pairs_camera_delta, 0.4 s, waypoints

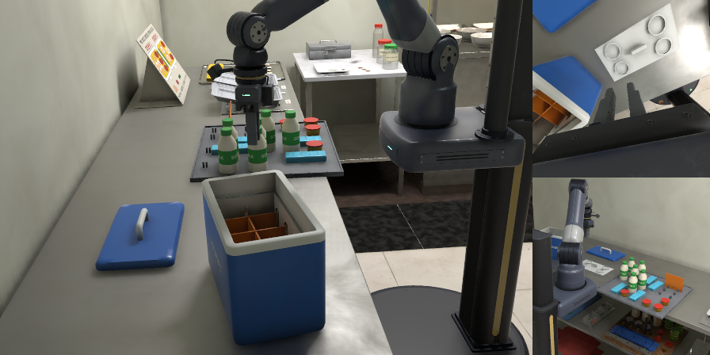R -27 -86 1243, 4 92 39, 15 -39 91, 22. Base. Camera 629, -4 -92 -39

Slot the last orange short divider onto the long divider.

position x=-24 y=-48 z=+145 rotation rx=+0.9 ry=+15.9 rz=+6.6 | base forward=+0 left=+0 turn_left=+0.0
